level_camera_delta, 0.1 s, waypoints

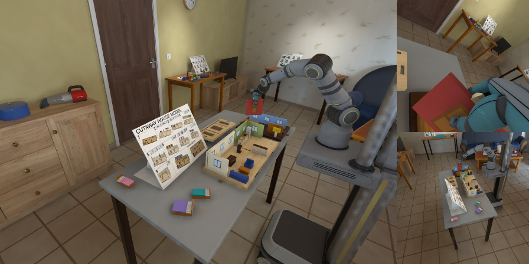R 384 438 1260, 2 100 1, -7 0 100, 4, tips 13 33 104, 20 49 105, 5 49 105. Base. Camera 637, 1 46 89, 100 -2 0

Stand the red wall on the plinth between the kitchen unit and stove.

R472502433500419500496t501512496i499496498m500495498 B500499500
